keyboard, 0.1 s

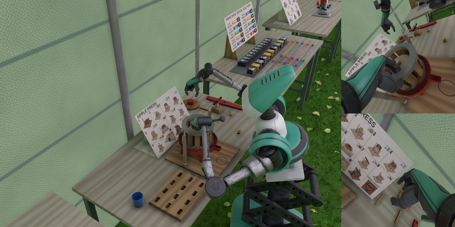R 97 1093 1792, 0 100 0, -93 0 36, 27, tips 16 18 124, 15 77 125, 6 43 74, -10 40 66, -21 39 59. L 128 1103 1393, 2 99 15, 18 14 -97, 18, tips 15 -32 123, 23 -65 125, 6 -65 125, -10 -43 56, -22 -42 51. Base. Camera 1309, -2 57 82, 100 4 0

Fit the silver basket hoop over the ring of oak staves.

R> x1 L> x15
